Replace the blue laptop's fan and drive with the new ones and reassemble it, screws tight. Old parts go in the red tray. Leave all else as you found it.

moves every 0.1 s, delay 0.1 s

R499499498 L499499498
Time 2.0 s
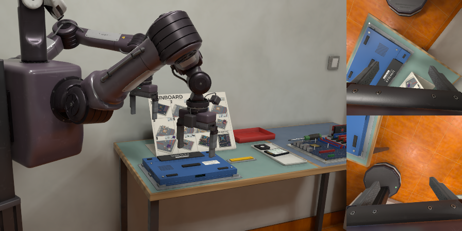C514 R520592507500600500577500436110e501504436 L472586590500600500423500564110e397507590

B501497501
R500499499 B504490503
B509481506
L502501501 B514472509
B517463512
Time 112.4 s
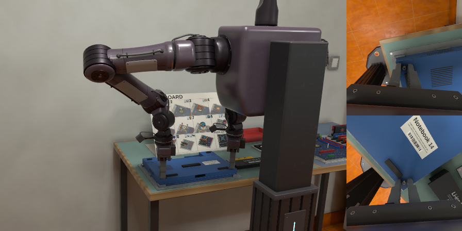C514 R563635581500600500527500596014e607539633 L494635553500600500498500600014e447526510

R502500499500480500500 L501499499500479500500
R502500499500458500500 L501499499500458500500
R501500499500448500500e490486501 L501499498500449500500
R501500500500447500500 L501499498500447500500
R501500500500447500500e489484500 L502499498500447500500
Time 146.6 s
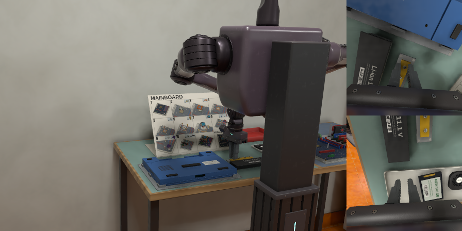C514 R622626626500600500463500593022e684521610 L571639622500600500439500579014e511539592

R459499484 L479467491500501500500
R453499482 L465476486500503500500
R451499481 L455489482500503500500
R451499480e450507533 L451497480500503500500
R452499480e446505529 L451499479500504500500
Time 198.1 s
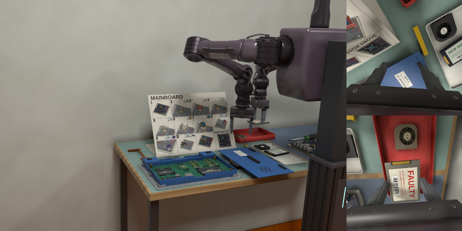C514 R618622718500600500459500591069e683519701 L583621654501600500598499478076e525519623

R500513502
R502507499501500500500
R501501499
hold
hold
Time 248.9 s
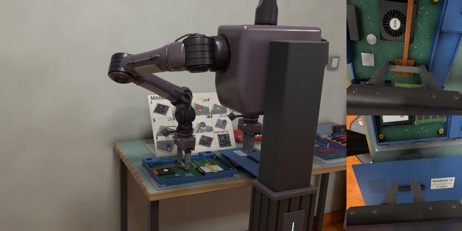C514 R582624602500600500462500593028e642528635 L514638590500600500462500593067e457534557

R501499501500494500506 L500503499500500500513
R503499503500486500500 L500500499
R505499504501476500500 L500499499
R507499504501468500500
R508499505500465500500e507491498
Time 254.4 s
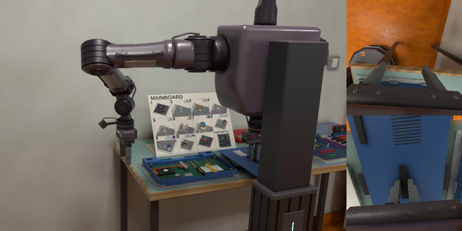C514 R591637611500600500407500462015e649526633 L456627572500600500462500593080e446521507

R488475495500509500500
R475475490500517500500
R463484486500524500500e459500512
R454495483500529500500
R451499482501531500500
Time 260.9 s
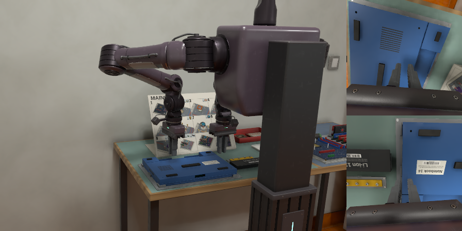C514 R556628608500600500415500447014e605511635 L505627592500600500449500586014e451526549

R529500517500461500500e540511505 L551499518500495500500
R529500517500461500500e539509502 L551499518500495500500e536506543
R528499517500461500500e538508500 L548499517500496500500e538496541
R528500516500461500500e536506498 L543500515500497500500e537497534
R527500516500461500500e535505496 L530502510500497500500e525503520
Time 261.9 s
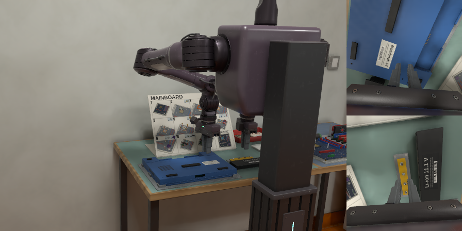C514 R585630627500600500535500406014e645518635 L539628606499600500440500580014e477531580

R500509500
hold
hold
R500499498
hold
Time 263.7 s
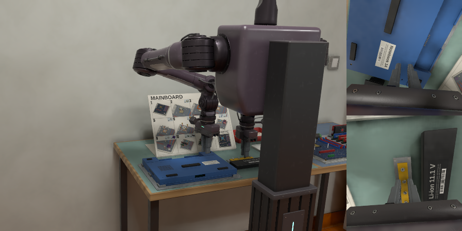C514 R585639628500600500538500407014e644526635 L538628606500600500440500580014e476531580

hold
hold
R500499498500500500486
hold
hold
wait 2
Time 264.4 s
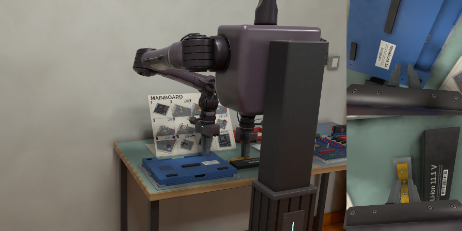C514 R585641628500600500538500407014e643526635 L538628606500600500440500580014e476531580

hold
hold
hold
R500492499
R501482499 L501499499
R508472498 L507499502
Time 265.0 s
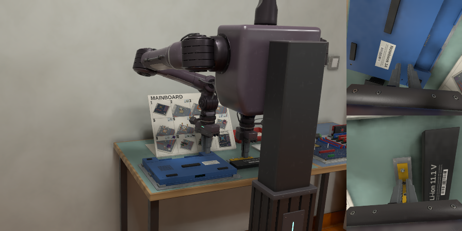C514 R585639628500600500538500407007e644526635 L538629606500600500440500580014e476531580

R517467498 L516499505
R530475498 L527499510
R542487497 L537499515
R548496496e548502471 L542500517
R548499496e547506466 L544499518
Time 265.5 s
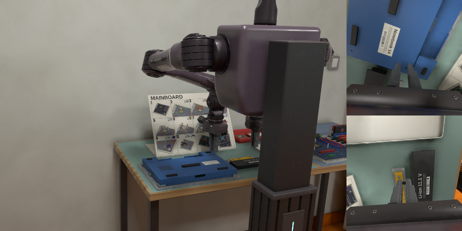C514 R598626627500600500538500407007e661518628 L549628611500600500440500580014e486533586

R545500496500500500500e541504464 L544499518
R539499496e534503465 L542500517
R529499497e524504472 L538502515501500499500
R518499498 L531506512
R508499499 L517511507
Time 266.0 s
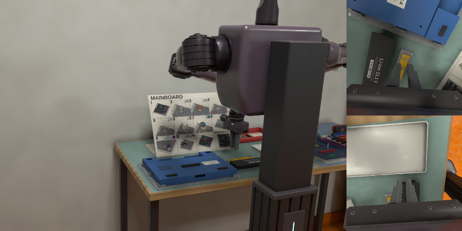C514 R621626627499600500538500407007e683521610 L573629622500600500440500580014e511535593

L505513502
L500507500
L499501499
hold
hold
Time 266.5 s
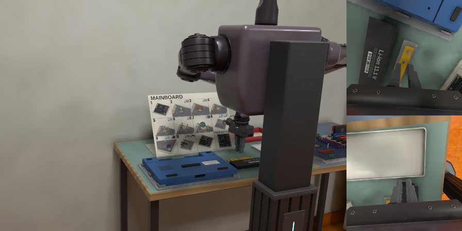C514 R623626627500600500538500407007e684521608 L578634625500600500440500580014e517537593

L500507499
L499513498
L499514498
L499512499
L499508499
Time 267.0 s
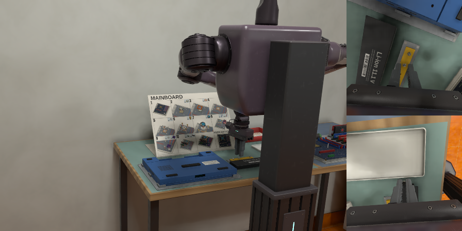C514 R623626627500600500538500407007e685521608 L578638625500600500440500580014e518540592

L499504498
L500502498
hold
hold
L499499499500500500486
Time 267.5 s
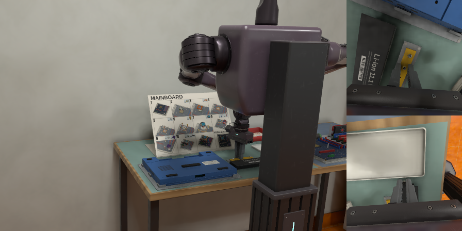C514 R623626627500600500538500407007e685521608 L578641625500600500440500580014e519541592

hold
hold
hold
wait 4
L499489498e500492503
R498499498 L497479497500499500500
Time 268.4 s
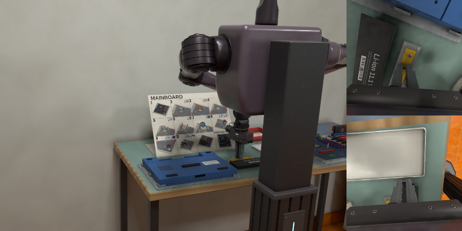C514 R623626627500600500538500407007e685521608 L578641625500600500440500580007e519541592

R492499497500497500500 L487472494500495500500
R483499497500493500500 L474469490500490500500
R471499495500489500500 L461479486500484500500e460482499
R461499494500485500500 L453492483500480500500e456487494
R457499494501483500500 L450498482500478500500e451497487
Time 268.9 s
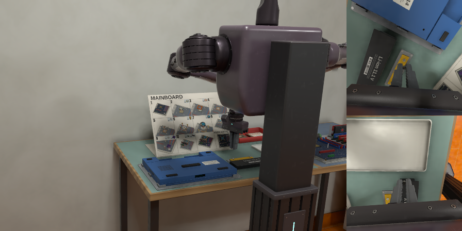C514 R616626625500600500547500411007e679521614 L568628621500600500428500570007e504533592

R456500493500483500500 L450500481500478500500e451502482
R456499492500483500500 L450500481500478500500e455494481
R456499492500483500500 L450500481499478500500e459488480
R456499493500482500500 L451499481499479500500e459491475
R455499493500482501500 L451499481500479500500e460496470
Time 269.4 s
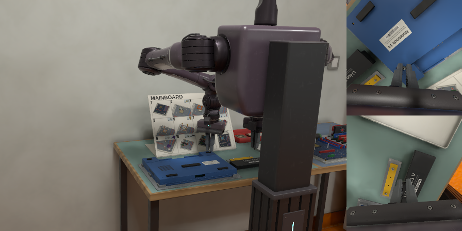C514 R591626621500600500573500432007e656523631 L540628610500600500406500534007e478529582

R455499493500483501500 L450500481500478500500e460497465
R456499493501483500500 L450500481500478500500e463497462
R456499493501482500500 L450500481500479500500e467495460
R456499493500482500500 L450500481500479500500
R458499493500483500500 L451499482500478500500
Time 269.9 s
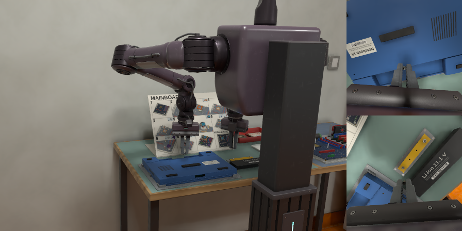C514 R564626617500600500593500464007e624524637 L509628598500600500401501488007e454526555

R463500494500485501500 L452499482500478501500
R475502495500490501500 L454499483500480501500
R487504498500495501500 L458500484499482500500
R496503499500498500500 L469499488499486500500
R501500500500499500500 L481499492500491501500
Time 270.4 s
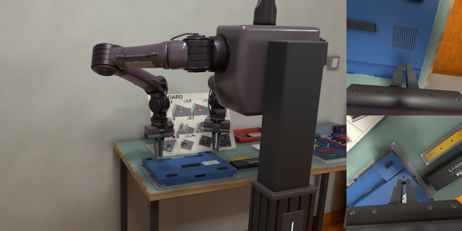C514 R549628614500600500599500483007e611526636 L484628588500600500413500452007e446525533

L491499496500495501500
hold
hold
hold
hold
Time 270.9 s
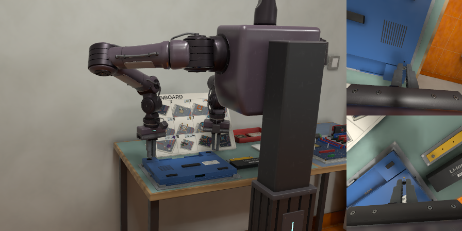C514 R549628614500600500599500484007e611525636 L480628586500600500416500446007e446525531

hold
L502499500
R502500500 L503499500
L503499500
hold
R502499499
hold
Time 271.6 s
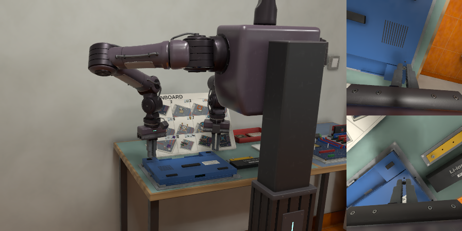C514 R549628614500600500599500484007e612525636 L481628587500600500416500446007e446525531

R501502499 L501502499
R501507499 L500507499
R500509499 L500510499
R500509499 L501510498
R501508498 L501508498
R501506499 L500506499
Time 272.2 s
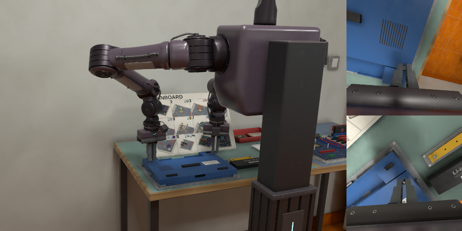C514 R549632614500600500599500484007e610528635 L481632586500600500416500446007e446527532

R501504500 L501504500
hold
hold
R501500498 L501500498
hold
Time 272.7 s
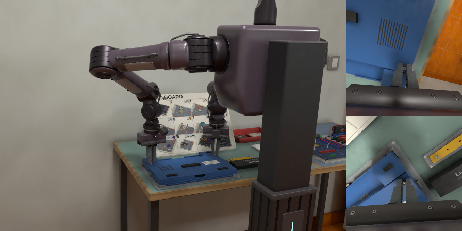C514 R549634614500600500599500484007e610529635 L480634586500600500416500446007e447527532

R501500499 L500500499
L501499500
R502500499 L502499499
L502500499
R501501499
L501500500
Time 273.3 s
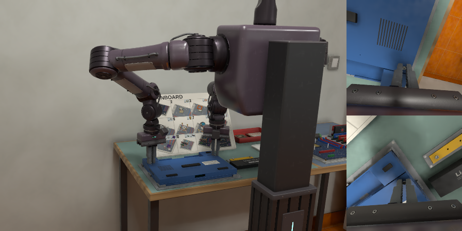C514 R549634614500600500599500484007e610529635 L480635586500600500416500446007e447527532

L501500500
hold
hold
R501500499500522500500 L501500500500522500500
R501500499500544501500 L501500500500544500500
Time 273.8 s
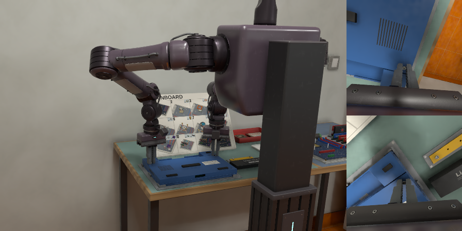C514 R549634614500600500599500484007e610529635 L480635586500600500416500446008e447528532

R501500499500551501500 L501500500500551500500e499494504
R501500499500551500500 L501500500501551500500
R501500499499551500500 L501499500501551500500
R501500499500551501500 L501499500500551500500e501495507
R501500499500551501500e502504499 L502499500500551501500
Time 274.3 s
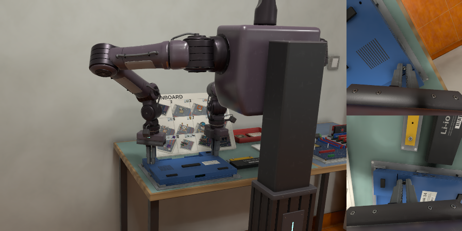C514 R549634614500600500547500412007e613537634 L480635586500600500406500534008e446525533

R501500499500551500500e499499500 L502499499501551500500
R501500499500551500500e500503499 L502499499500551500500
R501500499500551501500e500501500 L502499499500551500500
R501500499500551501500e500500500 L502499499500551500500e500501502
R501500499500551500500e499499500 L502499499500551500500
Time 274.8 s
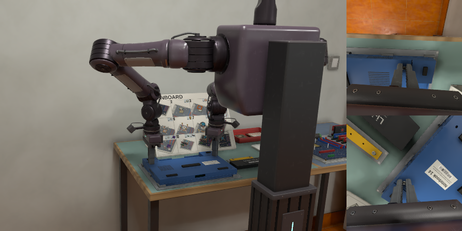C514 R549634614500600500453500412007e614538634 L480635586500600500476500597008e447522536

R501500499500551500500 L502499499500551500500
R501500499500551500500e500500500 L502499499500551500500e499501502
R501500499500551501500e500500500 L502499499500551500500
R501500499500551501500e500497501 L502499499500551500500
R501500499500551500500 L502499499500551500500e499502499
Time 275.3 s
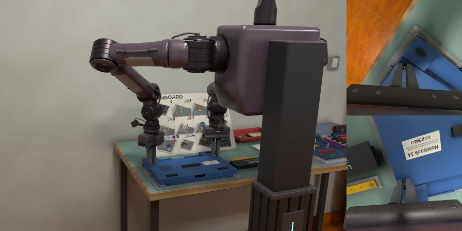C514 R549634614500600500400500490007e615539634 L480635586500600500568500574008e447522536

R501500499500551500500e498500500 L502499499500551499500
R501500498500551501500e500500500 L501499499500551500500
R501500498500551501500e500500500 L501499499500551500500e500502500
R501500498500551500500e498502499 L501499499500551500500
R501500498500551500500e499500500 L501499499500551500500e500501501
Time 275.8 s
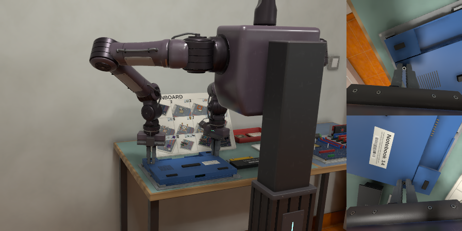C514 R549634614500600500437500578007e615538634 L480635586500600500599500485008e447522536

R501500498500551501500e500500500 L501499499500551500500
R501500499500551501500e501503499 L501499499500551500500e500503500
R501500499500551500500e500500500 L501498499500551500500
R501500499500551500500 L501498499500550500500
R501500499500551501500 L501498499500551500500
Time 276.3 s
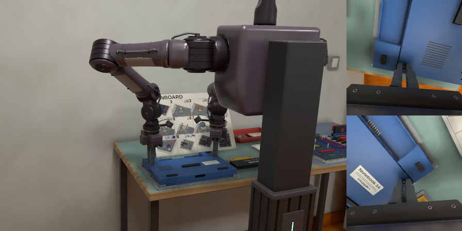C514 R549634614500600500529500596007e614538634 L480635586500600500542500409008e447522535

R501500499500547501510e504511497 L501498499500548501510
R501500499500529500507 L501498499500529501506
hold
hold
R501500499500496501500 L501499499500496500500
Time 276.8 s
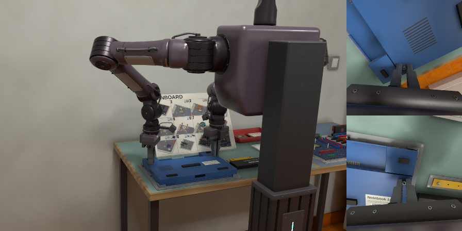C514 R549634614500600500581499558007e616542633 L480635586500600500479500402013e447520537

R501500499500478500500 L501500500500478500500
R501500499500458500500 L501500500500458500500
R501500499500450500500e494487503 L501499499500450500500
R501499500500450500500 L501499499500450500500
R501499500500449500500 L501499500500450500500
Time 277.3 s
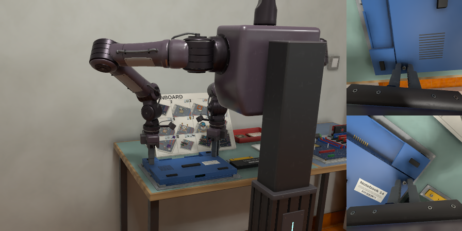C514 R549635614500600500540500591014e615539634 L480635586500600500531500405013e447522535

R502500499500449500500e493486503 L501499499500449500500e501503499
R501499500500450500500 L501499499500449500500
R501499500500450500500 L501499500500449500500
R501499500500449500500 L501499499500449500500
R501499499500449500500e491484501 L501499499500449500500
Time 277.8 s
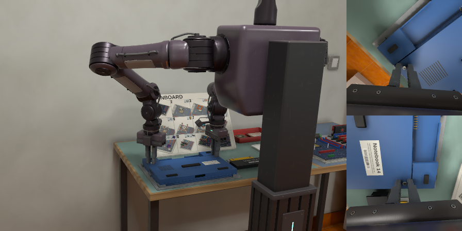C514 R549635614500600500447500585014e611531635 L480635586500600500596500473013e447525534

R501499499500449500500 L502499500500450500500
R501499499500450500500 L501499500500450501500e501504502
R501500500500450500500 L501499499500449501500
R501500500500449500500e490483499 L501500499500449500500
R501499499500449500500 L501500499500450500500e500504499
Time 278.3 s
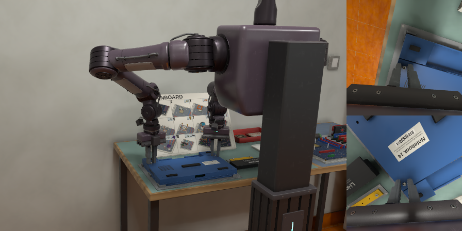C514 R549635614500600500400500504014e606523635 L480634586500600500576500564013e447528532

R501499499500449500500e492489499 L501499499500449500500
R501499500500450500500e498495500 L501499500500449500500
R502500500500450500500e501500501 L501499500500449500500
R501499500500449500500e501500501 L502499500500450500500
R501499499500449500500e499499500 L502499499500450500500
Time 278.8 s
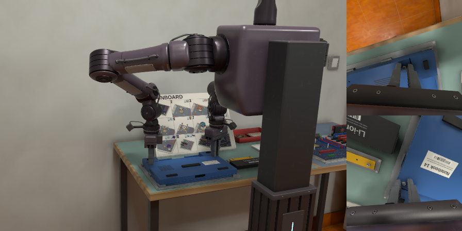C514 R549634614500600500441500419014e603518634 L480635586500600500489500599013e447530530

R501499499500449500500e501501501 L501499499500449500500
R501500499500449500500e501503501 L501499499500449500500
R501500499500449500500e500502501 L501499499500449500500
R501499500500450500500e500501501 L501499500500449500500
R501499500500450500500e499499500 L501500499500449500500
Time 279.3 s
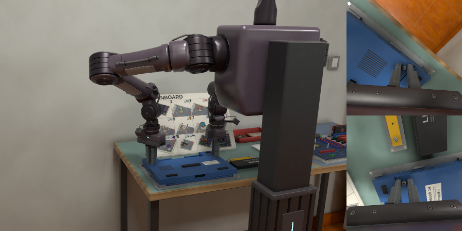C514 R549634614500600500535500406014e603518634 L480634586500600500412500547013e447532529

R501500500500449500500e499501500 L501499500500449500500
R501500499500449500500 L501499499500449500500
R501499499500453500486 L501499500500453500486
R501499499500470500500 L501499499500471500500
R501499499500489500500 L501499499500489500500
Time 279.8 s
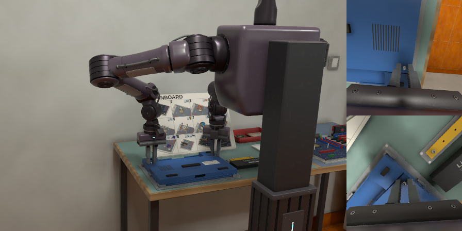C514 R549634614500600500597500474014e601515634 L480635586500600500411500455013e447534528

R502499500500498500500
hold
hold
hold
hold
R501500500500522500500 L502499499500522500500
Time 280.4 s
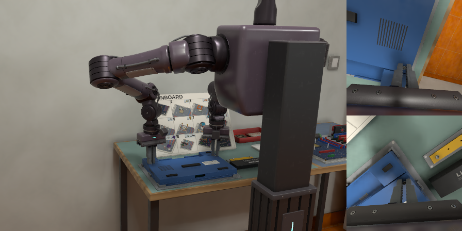C514 R549634614500600500599500484007e600514633 L480635586500600500416500446007e447534528

R501500500500544500500 L502499499500544500500e500496505
R502500500500550500500 L502499499500550500500
R502500500500551500500 L502499499500551500500
R502499500500551500500 L501499499500551501500
R502499499501551500500 L501499499500551501500e500495506
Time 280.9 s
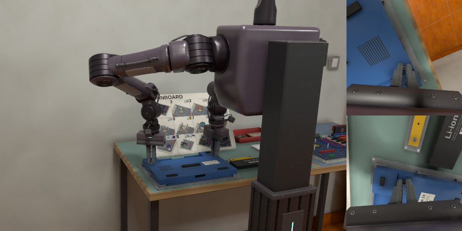C514 R549634614500600500555500417007e605521635 L480635586500600500403500525007e447533528

R502499499501551500500 L501499499500551501500
R502499499500551500500 L501499499500551500500
R502499499500551500500 L501499499500551500500
R502499499500551500500 L501499499500550501500
R502499498500551500500 L501499499500551501500e500495506
